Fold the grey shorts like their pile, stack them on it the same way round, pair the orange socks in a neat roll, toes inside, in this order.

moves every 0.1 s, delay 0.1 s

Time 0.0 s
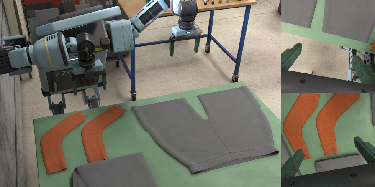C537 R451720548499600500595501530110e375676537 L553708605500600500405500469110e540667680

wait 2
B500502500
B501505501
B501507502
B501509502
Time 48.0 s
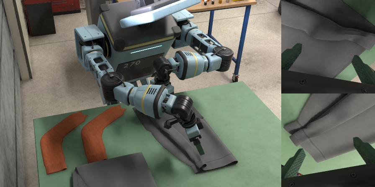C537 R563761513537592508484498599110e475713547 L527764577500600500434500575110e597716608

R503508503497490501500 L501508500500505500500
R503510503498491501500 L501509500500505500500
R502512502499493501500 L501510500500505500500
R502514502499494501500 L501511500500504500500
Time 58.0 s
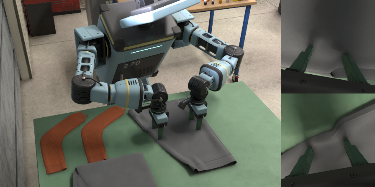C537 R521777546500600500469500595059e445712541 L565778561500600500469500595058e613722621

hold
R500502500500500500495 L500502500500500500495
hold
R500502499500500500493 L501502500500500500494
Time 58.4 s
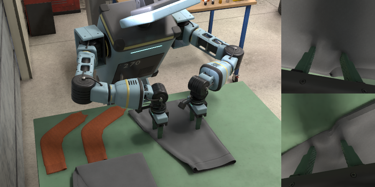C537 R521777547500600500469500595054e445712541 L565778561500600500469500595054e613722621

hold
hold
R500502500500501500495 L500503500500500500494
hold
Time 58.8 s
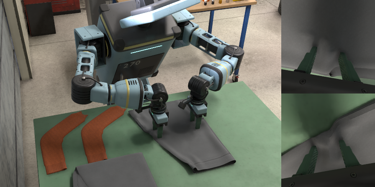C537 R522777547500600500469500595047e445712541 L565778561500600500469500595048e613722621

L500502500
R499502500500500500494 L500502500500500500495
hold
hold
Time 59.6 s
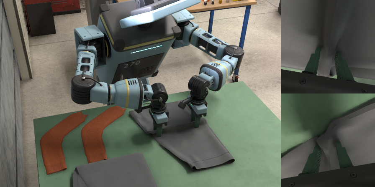C537 R522777547500600500470500595032e445712541 L565778561500600499469500595031e613722621

hold
hold
R500503500500500501494 L501502500500500500494
hold
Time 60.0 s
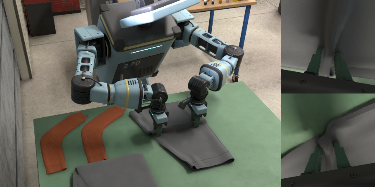C537 R521777546500600500470500595022e445712541 L565778561500600500469500595022e613722621

R500502500500500500500
R499503500500500500493 L500503500500500500493
hold
L500502500
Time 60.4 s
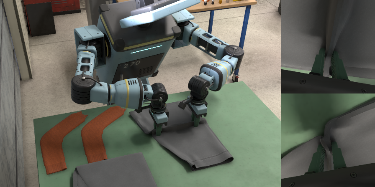C537 R522777547500600500469500595017e445712541 L565778561500600500469500595016e613722621

R499503499500500500492 L500502500500500500492
R499503499500500500491 L500502500500500500492
R499503499500500501494 L500502500501500500494
R499504500500500501494 L500502500501500500494
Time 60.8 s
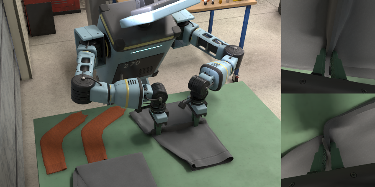C537 R522776547501600500469501595011e445712541 L565778561500600499469501595012e614722621

R499504500500500501495 L500502500500500500494
R499504500501500501495
R499504500501500501495
hold
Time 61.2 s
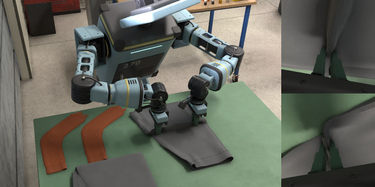C537 R522776546500600500469501595009e445712541 L565778561500600500469500595012e614722621

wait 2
R499500500 L500498500
R499496500 L500494500
R499493500 L500490500
R499491500500500500500 L500489500
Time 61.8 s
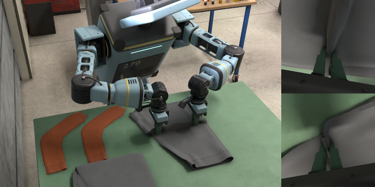C537 R522775546500600500469500595008e445711540 L565776561500600500469500595012e614722621

R500488500 L500488500
R500487500 L500487500
R500486500 L500486500
R500485499e501488501 L500486500
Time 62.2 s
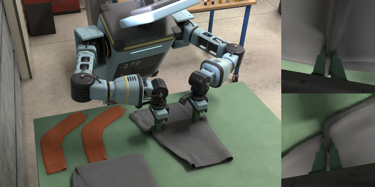C537 R522770546500600500469500595008e445709541 L565771561500600500469500595012e614719621

R501485499 L500485500
R501484500 L500483500
R500483500 L500483500
R500480499 L500481500500501500495
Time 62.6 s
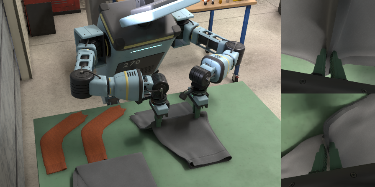C537 R522764546500600500469500595008e445705541 L565764561500600500469500595010e614716620

R500480499499500500500 L500480500500501499495
R500478499 L500478499499500499495
R500478499499500500500 L500478499
R501477498 L500477499499500500500
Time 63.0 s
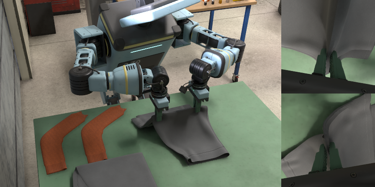C537 R522755546500600499469501595008e445701541 L565755560501600499469501595010e613711620

R501476498499500500500 L501476498
R500476499498500499500e500485503 L501477498499500499500
R500476499 L500477499498500499500e498484499
R500476498499500500500 L500476499e499477502
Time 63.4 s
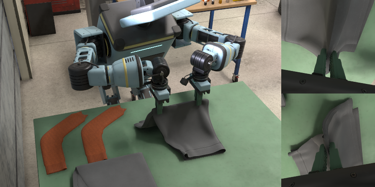C537 R522744545501600497469503595008e445696542 L566745559501600498469503595010e612707619

R501476498498500499500e502491502 L501475498498500500500e499473504
R501478498e501489503 L501478498e499480502
R500478498498500500500 L501478498498500499500
R500478498498500500500 L500478498498500499500
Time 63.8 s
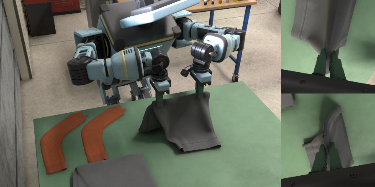C537 R522734544502600495470506595008e445690543 L566735558501600495469505595010e612697620

R501479498498500499500 L501479498498500499500e496484501
R501480497498500499500 L501480497e496478504
R501481497498500500500 L501481497498500500500e496481503
R501482497498500500500 L501481497498500499500
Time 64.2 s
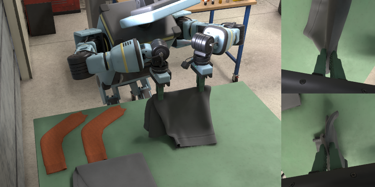C537 R523725543503600492470509595008e446686545 L566726557503600492469508595010e610690621

R501482496498500499500 L502482496498500499500
R501482495497500499500 L501482495497500499500
R501483495497500499500 L501483495497500499500
R502483494497500499500 L502483495497500499500
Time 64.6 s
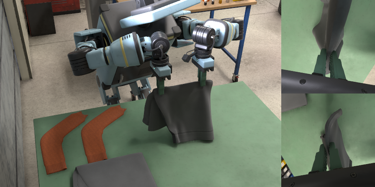C537 R523717541504599489470512595008e447682546 L567718555504599489469512594010e608685621

R502483493497500499500 L502483493497500499500
R502484493496500499500 L502484493497500499500
R502484492496500499500 L502484493496500499500
R502484492496500499500 L503483492496500499500
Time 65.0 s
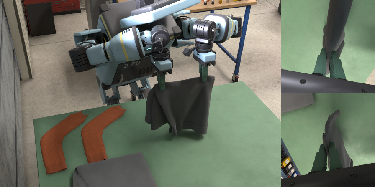C537 R524710538505599484470517594008e448679547 L568711552505599484470516594010e606682621

R502484492496500499500e502490505 L503484492496500498500
R503485491496500499500e502490505 L503485492496500498500
R503485491496499499500 L503485491496500499500
R502486492496500499500 L503486491497500499500
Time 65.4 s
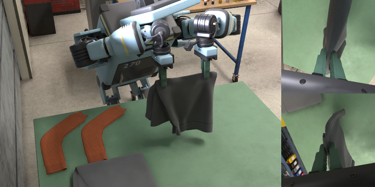C537 R526703535507597478470523593008e449675549 L569704549507597479470523593010e604679621

R501492495 L501492495498500499500
R500497498
hold
hold
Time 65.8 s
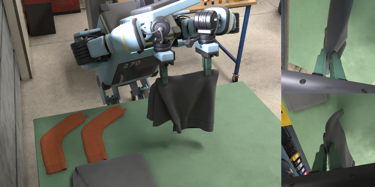C537 R526699532508597475471526592008e450674550 L570700546508597475470526592010e602677620

hold
hold
hold
hold
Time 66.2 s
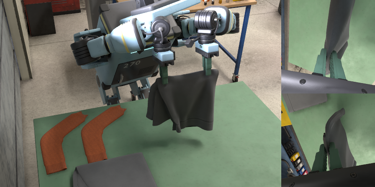C537 R526699532508597475471526592008e450674550 L570700546508597475470526592010e602677620

hold
hold
hold
hold
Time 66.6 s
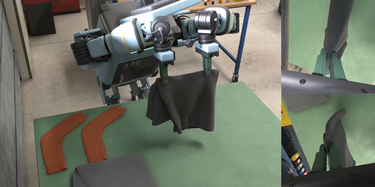C537 R526699532508597475471526592008e450674550 L570700546508597475470526592010e602677620

hold
hold
hold
hold
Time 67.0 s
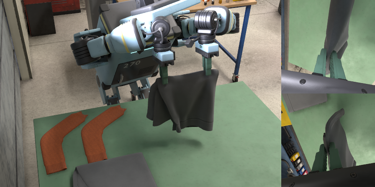C537 R526699532508597475471526592008e450674550 L570700546508597475470526592010e602677620

hold
hold
hold
hold
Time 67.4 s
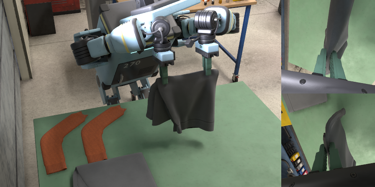C537 R526699532508597475471526592008e450674550 L570700546508597475470526592010e602677620

hold
hold
hold
hold
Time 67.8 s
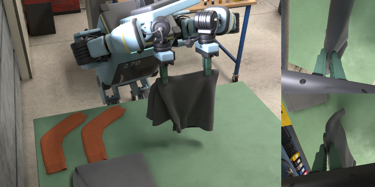C537 R526699532508597475471526592008e450674550 L570700546508597475470526592010e602677620

hold
hold
hold
hold
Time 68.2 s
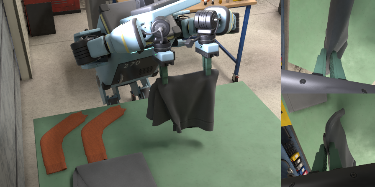C537 R526699532508597475471526592008e450674550 L570700546508597475470526592010e602677620

hold
hold
B504499493
B512497479
B522494463
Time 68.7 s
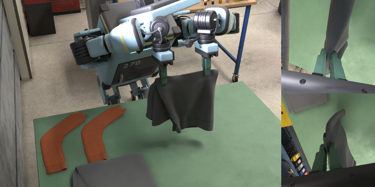C537 R524699531507596475472526592008e449674550 L568700545507597475472526592010e602677619

B530491449
B536488439
B539487433
B538487434
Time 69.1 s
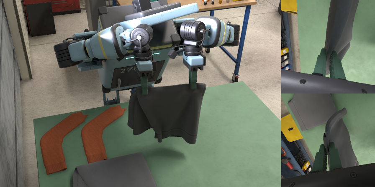C537 R500699510503597474490526596008e428674543 L545700515503597474490526596010e592677581

B535489440
B529491449
B521494462
B512496479
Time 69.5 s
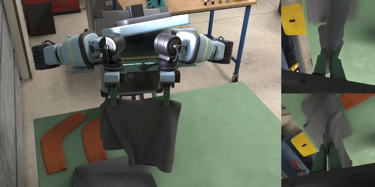C537 R478700497499597474504526597008e414674541 L523700495499597475504525597010e581677557

hold
hold
hold
hold
